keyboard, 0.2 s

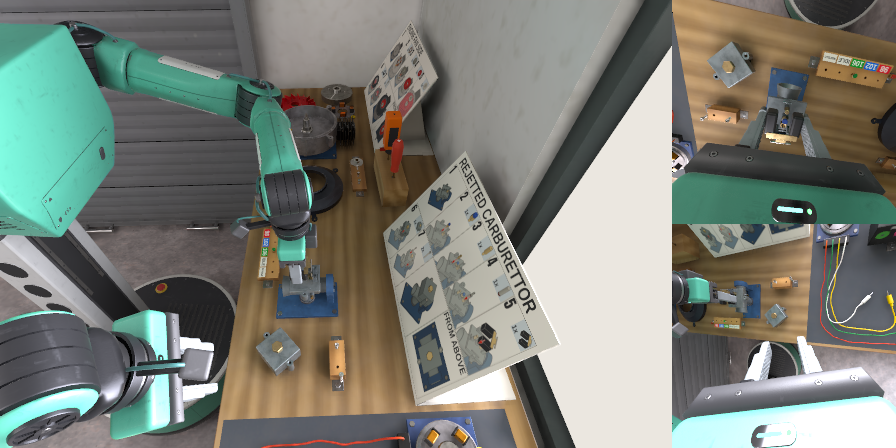R -170 461 161, 26 90 34, 24 28 -93, 39. L -82 612 424, 0 100 -1, -4 1 100, 51. Base. Camera 764, 0 75 66, 100 0 0

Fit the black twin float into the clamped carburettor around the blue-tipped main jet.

L> x2
